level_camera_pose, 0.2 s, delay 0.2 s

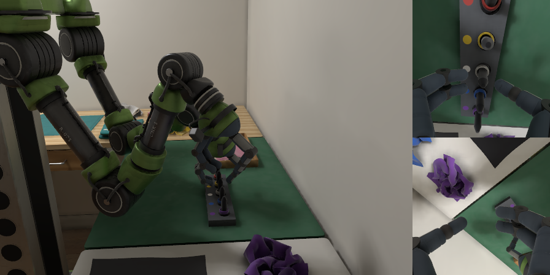R 37 317 683, 15 99 1, -83 12 54, 39, tips 0 -29 129, 12 28 131, -12 28 131. L 27 454 902, 0 100 0, 100 0 5, 37, tips 0 28 129, 12 -26 131, -12 -26 131. Base. Camera 509, -1 33 94, 100 2 0
R509579421515599501417512554039t500500500i500500500m500500500 L507614475500600500600500505037t500500500i500500500m500500500 B500500500

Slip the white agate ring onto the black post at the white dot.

L505605477502600500600498505037
